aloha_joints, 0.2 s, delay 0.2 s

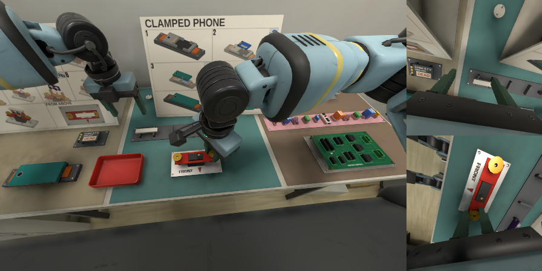R joints 129 24 -95 121 94 -85 -27, 385 -50 56, -1 1 -100, 84 55 0, 22. L joints 136 38 -104 94 -79 84 -126, 552 199 77, 0 0 -100, -1 -100 0, 80. Torso joints 323. Base. Camera 211 -6 409, 56 -6 -83, -10 -99 0
[2.376, 0.659, -1.811, 1.649, -1.387, 1.465, -2.191, 0.73, 2.253, 0.419, -1.650, 2.112, 1.648, -1.482, -0.463, 0.20, 0.323, 0.000, 0.000, 0.000]

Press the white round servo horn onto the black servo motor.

[2.384, 0.658, -1.808, 1.650, -1.383, 1.471, -2.190, 0.73, 2.289, 0.421, -1.674, 2.115, 1.668, -1.465, 0.458, 0.00, 0.320, 0.000, 0.000, 0.000]
